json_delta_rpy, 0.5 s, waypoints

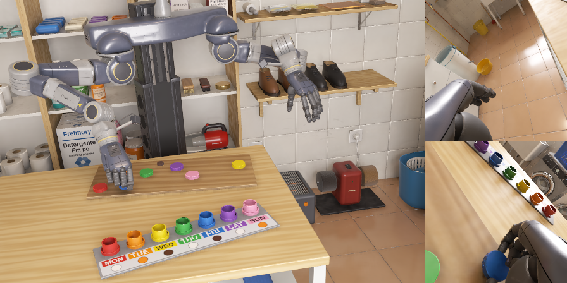R 430 -335 12, 0 0 -100, 100 1 0, 23, tips 16 19 107, 17 70 108, 6 44 71, -10 40 63, -21 39 57. L 463 278 113, 0 0 -100, -100 1 0, 96, tips 15 12 123, 21 -106 124, 4 -106 125, -13 -107 122, -28 -104 102. Base. Camera 1666 -649 691, -82 41 -40, 47 88 -7

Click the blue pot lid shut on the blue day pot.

{"right": {"position": {"x": 72.3, "y": 27.3, "z": 35.5}, "rotation": {"roll": 0.0, "pitch": 0.1, "yaw": 1.0}, "grip": 0.09, "thumb": {"thumb_x": 0.0, "thumb_y": 5.2, "thumb_z": -2.0}, "index": {"index_x": 1.0, "index_y": -7.2, "index_z": -2.1}, "middle": {"middle_x": 0.0, "middle_y": 0.1, "middle_z": -5.1}, "ring": {"ring_x": 0.0, "ring_y": 0.0, "ring_z": -3.9}, "little": {"little_x": 0.1, "little_y": 0.3, "little_z": -2.6}}, "left": {"position": {"x": 0.0, "y": 0.3, "z": -0.2}}}
